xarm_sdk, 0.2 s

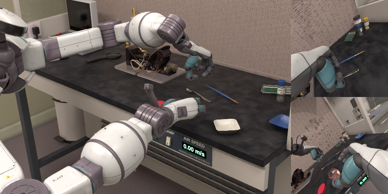R 768 -10 80, -12 92 -37, 99 13 0, 75, tips 21 10 154, 30 106 155, 6 106 155. L 852 225 77, 0 0 -100, -81 -59 0, 10, tips 24 -35 132, 26 -78 134, 9 -54 91. Camera 749 -1368 744, -6 91 -42, 100 5 -5
right.set_servo_cartesian([768.0, -9.7, 79.5, 179.8, -68.2, 97.9])
right.set_gripper_position(537)
right.move_thumb(21.1, 10.4, 153.7)
right.move_index(29.8, 105.7, 155.0)
right.move_middle(5.8, 106.2, 154.5)
left.set_servo_cartesian([851.7, 225.3, 77.2, 179.8, 0.1, -54.0])
left.set_gripper_position(74)
left.move_thumb(24.4, -35.4, 132.1)
left.move_index(26.3, -78.3, 134.0)
left.move_middle(8.7, -54.0, 91.5)

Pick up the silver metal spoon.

right.set_servo_cartesian([767.4, -8.9, 79.5, 179.8, -68.2, 97.9])
right.set_gripper_position(538)
right.move_thumb(21.0, 10.0, 153.7)
right.move_index(29.8, 105.9, 155.0)
right.move_middle(5.8, 106.6, 154.5)
left.set_servo_cartesian([851.2, 221.0, 74.3, 179.8, 0.1, -53.5])
left.set_gripper_position(88)
left.move_thumb(24.2, -35.1, 133.1)
left.move_index(25.9, -81.8, 134.8)
left.move_middle(8.0, -54.4, 92.6)
